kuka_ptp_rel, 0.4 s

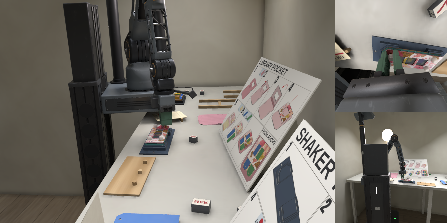R joints 72 24 141 -1 14 -82, 144 -268 54, 0 -1 -100, 18 -98 1, 13. Torso joints 525. Base. Camera 120 -1320 401, 3 96 -28, 100 -5 -5

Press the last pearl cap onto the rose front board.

PTP_REL {A1 0.33, A2 1.00, A3 -0.18, A4 2.08, A5 -0.74, A6 -1.83}
GRIP(0.0)
